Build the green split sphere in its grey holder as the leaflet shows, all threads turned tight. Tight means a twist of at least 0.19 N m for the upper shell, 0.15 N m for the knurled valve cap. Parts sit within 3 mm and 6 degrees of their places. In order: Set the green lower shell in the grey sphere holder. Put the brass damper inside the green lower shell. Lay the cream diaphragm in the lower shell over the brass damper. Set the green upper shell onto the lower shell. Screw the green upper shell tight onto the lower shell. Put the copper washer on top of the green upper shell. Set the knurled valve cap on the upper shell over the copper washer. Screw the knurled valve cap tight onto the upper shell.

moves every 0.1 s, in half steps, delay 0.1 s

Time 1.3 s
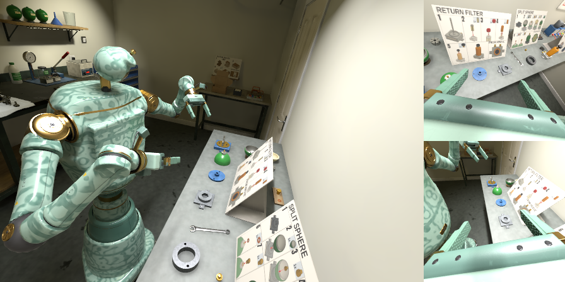C527 R472595403539543582592475470110e401622341 L501596511550563441429491430110e453619581

hold
R499494502e495488494 L499492502e491486508
R497480500e485462486 L499480502e482464517
R496464499e479438484 L497466500e481450516
R496452499e480428487 L497452500e488446509
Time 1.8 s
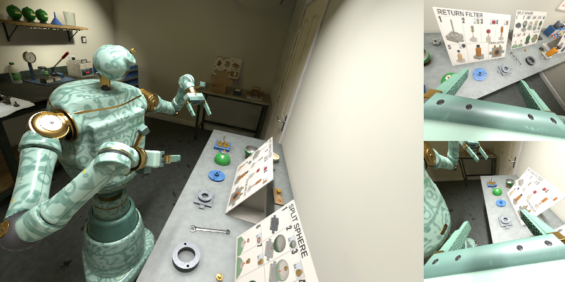C527 R472592403539543582592475470110e400618340 L501593511550564441429491430110e451615583

R497446500e486424489 L497444500e497442508
R500446500e489430492 L500446500e498444506
R501452498e489438494 L500454500e496450505
R500460500e490446497 L500460500e495458504
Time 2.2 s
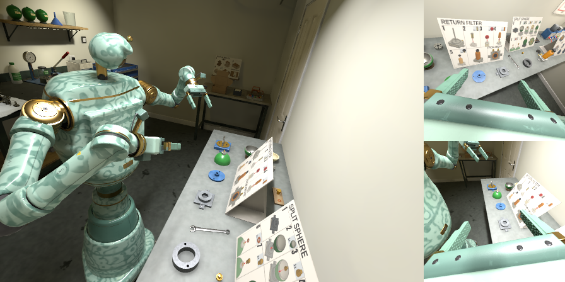C527 R472581403539543582592475470110e397602337 L501581511550563441429491430110e450603585

R500460500e490446497 L500458500e496458502
R500462500e490444497 L500460500e494458501
R501472498e487452498 L500472500e490466500
Re490472497 L500488500e493484500
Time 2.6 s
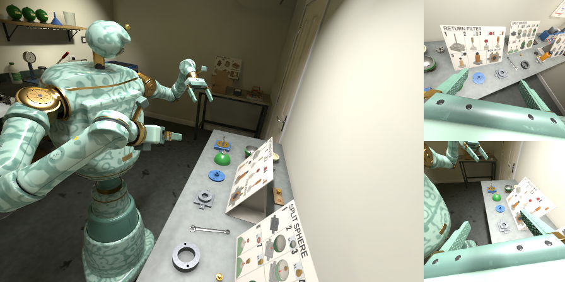C527 R472573403539543582592475470110e394590337 L501573511550563441429491430110e449593585

hold
hold
hold
L500498500
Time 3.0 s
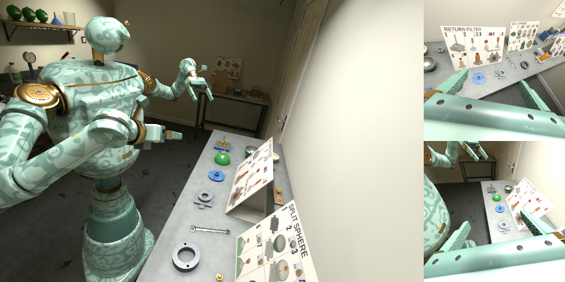C527 R472572403539543582592475470110e393587337 L501572511550564441429491430110e448591585

hold
B502505499
B506514498
B511525496
